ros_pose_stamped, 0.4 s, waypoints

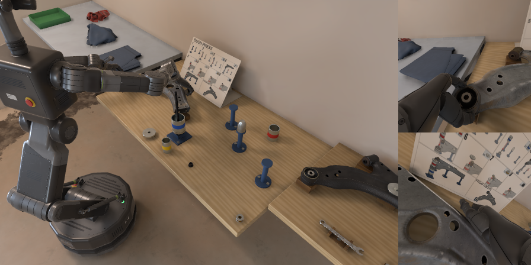R 581 -405 807, -15 13 -98, 72 -67 -20, 0, tips 65 95 80, 23 82 106, 4 84 111, -14 78 106, -32 69 91. L 579 9 832, 10 -41 -91, -97 -25 0, 63, tips 14 -11 124, 23 -90 128, 5 -88 126, -10 -42 56, -22 -41 51. Base. Camera -711 -1048 1833, 68 28 -68, 37 -93 -1
right_pose: {position: {x: 0.5809, y: -0.4047, z: 0.8074}, orientation: {x: -0.912, y: -0.397, z: 0.041, w: 0.091}}
right_gripper: {position: 0.0000}
right_thumb: {thumb_x: 0.0646, thumb_y: 0.0954, thumb_z: 0.0797}
right_index: {index_x: 0.0232, index_y: 0.0817, index_z: 0.1065}
right_middle: {middle_x: 0.0045, middle_y: 0.0844, middle_z: 0.1110}
right_ring: {ring_x: -0.0136, ring_y: 0.0785, ring_z: 0.1059}
right_little: {little_x: -0.0317, little_y: 0.0687, little_z: 0.0913}
left_pose: {position: {x: 0.5791, y: 0.0087, z: 0.8321}, orientation: {x: 0.772, y: -0.598, z: 0.168, w: 0.133}}
left_gripper: {position: 0.0632}
left_thumb: {thumb_x: 0.0140, thumb_y: -0.0108, thumb_z: 0.1245}
left_index: {index_x: 0.0231, index_y: -0.0899, index_z: 0.1280}
left_middle: {middle_x: 0.0052, middle_y: -0.0883, middle_z: 0.1258}
left_ring: {ring_x: -0.0097, ring_y: -0.0420, ring_z: 0.0560}
left_little: {little_x: -0.0216, little_y: -0.0415, little_z: 0.0512}
base: {forward: 0.0000, left: 0.0000, turn_left: 0.000}

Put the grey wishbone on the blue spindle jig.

right_pose: {position: {x: 0.5828, y: -0.4040, z: 0.8174}, orientation: {x: -0.914, y: -0.397, z: 0.032, w: 0.082}}
right_thumb: {thumb_x: 0.0643, thumb_y: 0.0960, thumb_z: 0.0791}
right_index: {index_x: 0.0232, index_y: 0.0797, index_z: 0.1035}
right_ring: {ring_x: -0.0126, ring_y: 0.0785, ring_z: 0.1060}
right_little: {little_x: -0.0319, little_y: 0.0692, little_z: 0.0913}
left_pose: {position: {x: 0.5784, y: 0.0105, z: 0.8421}, orientation: {x: 0.769, y: -0.602, z: 0.171, w: 0.132}}
left_gripper: {position: 0.0488}
left_thumb: {thumb_x: 0.0176, thumb_y: -0.0401, thumb_z: 0.1195}
left_index: {index_x: 0.0231, index_y: -0.0836, index_z: 0.1283}
left_middle: {middle_x: 0.0056, middle_y: -0.0667, middle_z: 0.1214}
left_ring: {ring_x: -0.0101, ring_y: -0.0416, ring_z: 0.0564}
left_little: {little_x: -0.0211, little_y: -0.0410, little_z: 0.0515}
base: {forward: -0.0004, left: 0.0004, turn_left: 0.001}
